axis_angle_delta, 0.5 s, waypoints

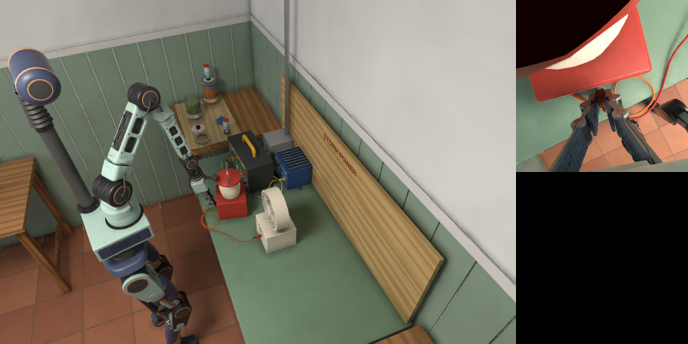R 406 40 865, 19 -10 -98, -44 -90 0, 13. Base. Camera 40 -1100 2149, 35 64 -69, 85 -53 -5

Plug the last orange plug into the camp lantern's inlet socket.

position: 1.2 -0.5 0.1; rotation: -0.16 -0.96 -0.23 0.6; gripper: 0.0
base: 0.0 0.0 0.0
